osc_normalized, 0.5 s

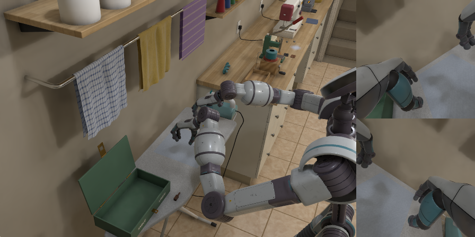R 741 -293 1031, 7 0 -100, 100 3 7, 51, tips 22 22 153, 30 93 155, 6 94 154. L 735 -63 1030, 8 1 -100, -100 -2 -8, 50, tips 22 -22 153, 30 -93 155, 6 -94 154. Base. Camera 93 1224 2210, 38 -72 -59, -88 -48 2

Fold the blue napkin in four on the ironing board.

[0.188, 0.005, -0.368, 0.003, 0.070, 0.001, 0.15, 0.000, 0.000, 0.000, 0.000, 0.000, 0.000, 0.000, 0.000, 0.000, 0.171, -0.018, -0.371, -0.002, 0.071, -0.001, 0.15, 0.000, 0.000, 0.000, 0.000, 0.000, 0.000, 0.000, 0.000, 0.000, 0.000, 0.000, 0.000]
